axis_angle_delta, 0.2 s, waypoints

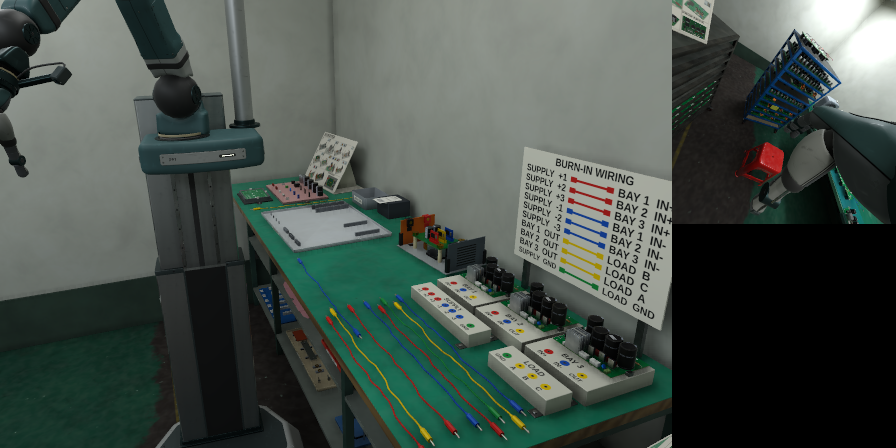R 584 -265 1359, 1 -1 -100, 88 -47 2, 96, tips 15 -12 123, 21 105 124, 4 106 125. Base. Camera 1427 48 1527, -91 24 -33, 26 96 -3

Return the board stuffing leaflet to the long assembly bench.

position: 0.1 0.0 -0.1; rotation: -0.13 0.99 -0.08 0.1; thumb: -0.1 0.0 0.0; index: 0.0 0.0 0.0; middle: 0.0 0.0 0.0
base: 6.1 0.0 0.1
